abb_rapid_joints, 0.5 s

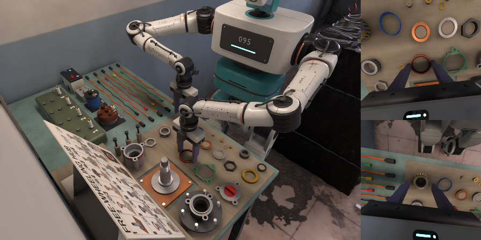R joints 75 52 -100 139 66 -83 95, 272 -177 856, 1 0 -100, 10 100 0, 74. L joints 82 6 -106 85 83 -73 75, 421 -27 821, 0 0 -100, 10 100 0, 71. Torso joints 394. Base. Camera 919 358 1602, -56 -47 -68, -65 76 1
T_ROB_R: MoveAbsJ [74.7,51.9,-100.3,138.9,66.4,-82.8,94.9], vmax, fine, tool0;
T_ROB_R: g_MoveTo 74.0;
T_ROB_L: MoveAbsJ [82.0,5.8,-105.6,84.6,83.5,-72.9,75.2], vmax, fine, tool0;
T_ROB_L: g_MoveTo 71.0;
Set_torso [393.5];
Set_base [0.0,0.0,0.0];

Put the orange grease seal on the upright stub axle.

T_ROB_R: MoveAbsJ [75.1,52.0,-100.0,139.2,67.1,-83.1,94.9], vmax, fine, tool0;
T_ROB_L: MoveAbsJ [88.1,7.0,-102.5,87.3,88.9,-77.0,74.9], vmax, fine, tool0;
T_ROB_L: g_MoveTo 61.3;
Set_torso [390.1];
